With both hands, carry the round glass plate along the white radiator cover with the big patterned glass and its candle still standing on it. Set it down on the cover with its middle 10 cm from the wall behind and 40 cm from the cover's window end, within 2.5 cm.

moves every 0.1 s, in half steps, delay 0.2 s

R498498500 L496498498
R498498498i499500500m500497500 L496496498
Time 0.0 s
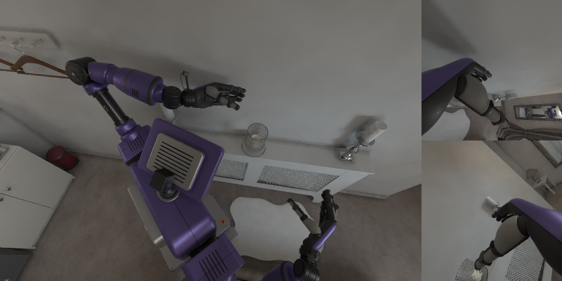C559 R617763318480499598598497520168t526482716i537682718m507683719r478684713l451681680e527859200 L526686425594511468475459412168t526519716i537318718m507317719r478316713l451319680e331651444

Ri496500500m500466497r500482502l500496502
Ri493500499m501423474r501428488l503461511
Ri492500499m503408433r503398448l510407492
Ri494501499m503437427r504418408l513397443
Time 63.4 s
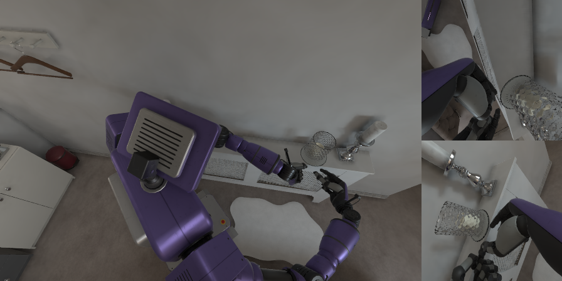C559 R674822372447517583578549539039t527537717i527628720m511577630r483570615l462569604e590772220 L650828388593528525532406487000t537423640i529413719m511424630r483430616l461432605e493757417

R502468432 L441472478500508500500
R503478454 L463482486
R502490476 L483492491502500500500i499498501
L496496496502500500500
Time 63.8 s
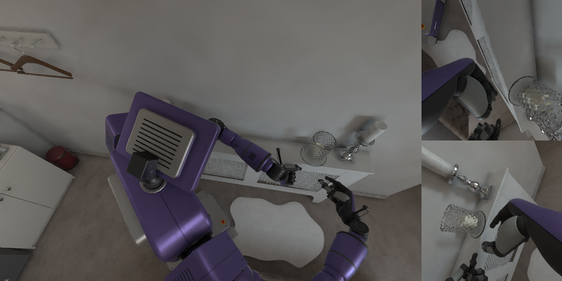C559 R675816358448518583578549538039t526537717i527627719m511577630r483570615l462569604e589769206 L637822382594528518531406485000t537423640i531418717m511424630r483430616l461432605e488759429

hold
hold
L496496496
hold
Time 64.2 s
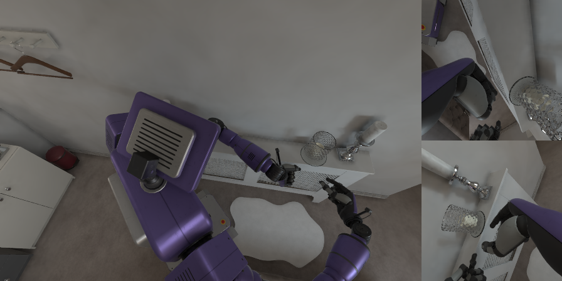C559 R675816357447517583577549540039t526537717i527627719m511577630r483570615l462569604e589769207 L637821382594528518531406485000t537423640i530416718m511424630r483430616l461432605e488759428

L496496498
L496496498
R496498498
hold
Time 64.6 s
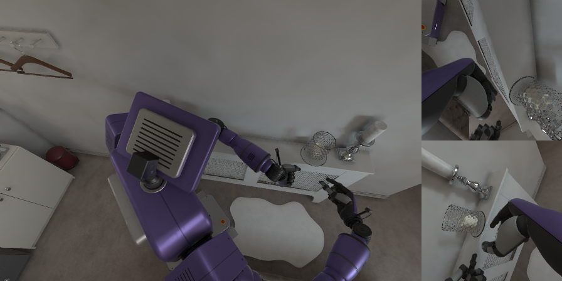C559 R675816357446517583577549540039t526537717i527627719m511577630r483570615l462569604e589769207 L636821382594528518531406485000t537423640i530416718m511424630r483430616l461432605e488759428

hold
hold
hold
hold
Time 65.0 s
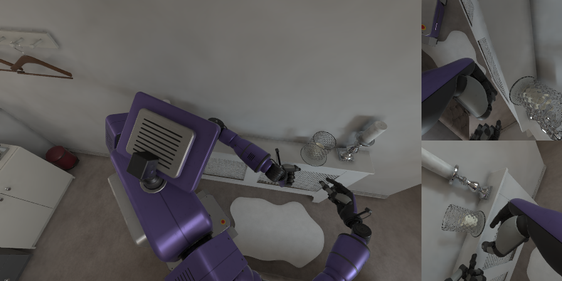C559 R675816357447517583577549540039t526537717i527627719m511577630r483570615l462569604e589769207 L636821382594528519531406485000t537423640i530416718m511424630r483430616l461432605e488759428

hold
hold
hold
hold
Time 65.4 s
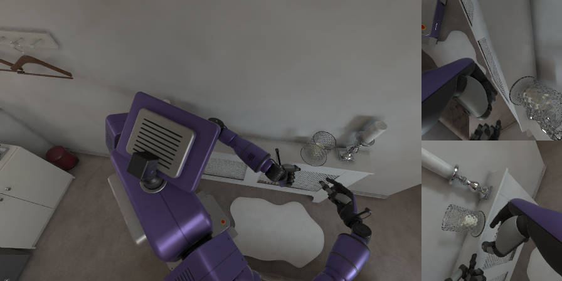C559 R675816357446517583577549540039t526537717i527627719m511577630r483570615l462569604e589769207 L636821382594528519531406485000t537423640i530416718m511424630r483430616l461432605e488759428

hold
hold
hold
hold
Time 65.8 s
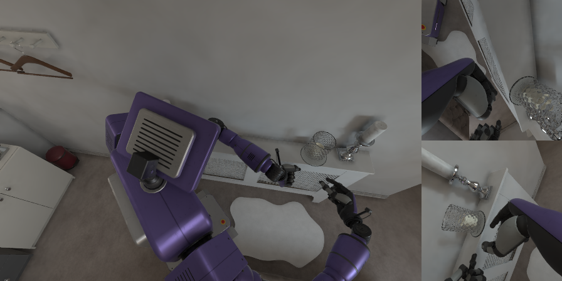C559 R675816357446517583577549540039t526537717i527627719m511577630r483570615l462569604e589769207 L636821382594528519531406485000t537423640i530416718m511424630r483430616l461432605e488759428

done
